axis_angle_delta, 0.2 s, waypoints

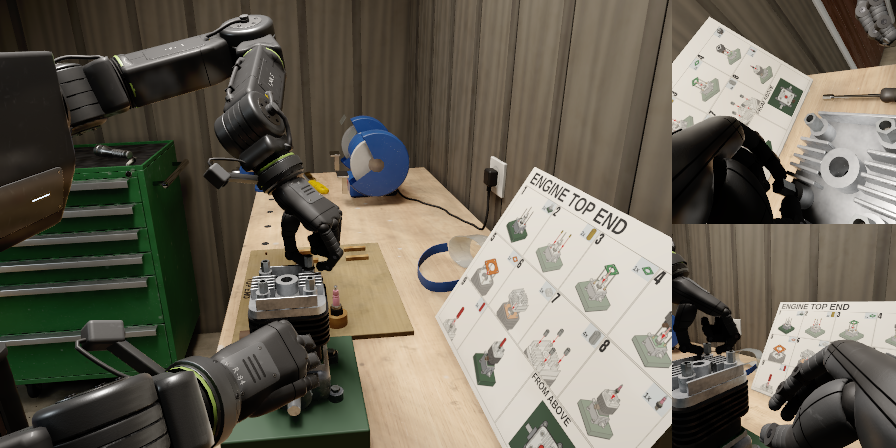R 482 -97 175, -18 76 -63, 79 49 36, 11, tips 13 27 105, 18 51 105, 3 51 105, -10 52 102, -23 53 92. L 482 81 184, -2 1 -100, -94 34 2, 7, tips 15 -26 91, 15 -54 92, 5 -37 61, -8 -34 53, -18 -33 48. Base. Camera 625 -479 462, -18 92 -35, 98 18 -4

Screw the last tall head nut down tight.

right position: 0.0 -0.1 0.0; index: 0.0 0.1 0.0; middle: 0.0 0.0 0.0; ring: 0.0 0.0 0.0; little: 0.0 0.0 0.0
left position: -0.1 0.0 0.1; rotation: 0.01 -0.02 1.00 36.5; gripper: 0.7; thumb: 0.0 0.0 0.0; index: 0.0 0.0 0.0; middle: 0.0 0.0 0.0; ring: 0.0 0.0 0.1; little: 0.0 0.0 0.2
base: 0.0 0.0 0.0
